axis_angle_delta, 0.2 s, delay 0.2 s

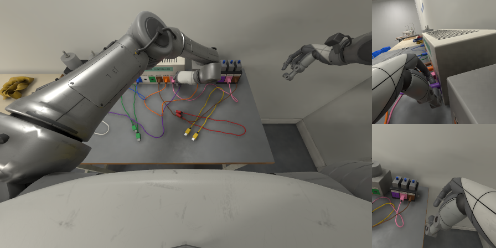R 528 -393 1049, 9 33 -94, 96 -26 0, 13, tips 16 30 122, 18 71 123, 7 47 80, -11 44 71. L 689 32 854, 45 25 -86, 5 -96 -26, 1, tips 18 -38 120, 19 -62 122, 7 -48 68, -11 -47 61. Base. Head 0 62. Camera 116 -4 1390, 47 0 -88, 0 -100 0

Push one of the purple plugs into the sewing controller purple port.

right position: 0.1 0.0 -0.1; rotation: -0.19 0.98 -0.04 0.1; gripper: 1.3; thumb: 0.0 0.0 0.0; index: -0.1 0.0 0.0; middle: 0.0 0.0 0.0; ring: 0.0 0.0 -0.1
left position: 0.7 0.6 -0.5; rotation: -0.04 -0.95 0.30 0.2; gripper: 0.0; thumb: 0.3 -3.0 -1.4; index: 0.6 2.8 -1.9; middle: 0.0 0.0 0.0; ring: 0.0 0.0 0.0
base: 0.0 0.0 0.0
